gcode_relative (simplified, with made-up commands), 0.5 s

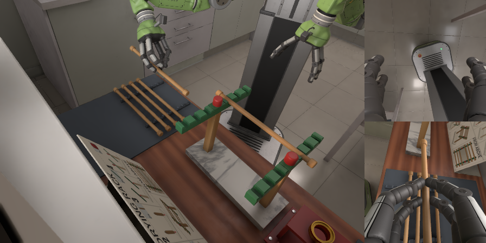R 527 -296 188, 42 61 -67, 91 -30 30, 0, tips 18 -6 146, 18 7 146, -18 13 147, -18 -12 147. L 301 95 214, 7 -12 -99, -30 -95 10, 126, tips 18 74 147, 18 -74 147, -18 -74 147, -18 74 147. Base. Camera 1111 96 652, -62 -31 -72, -50 87 5

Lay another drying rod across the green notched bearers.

T1 G91 G1 X87.4 Y34.0 Z65.2 A-2.5 B-0.5 C-0.4 S0.0
T2 G91 G1 X0.3 Y0.0 Z-0.1
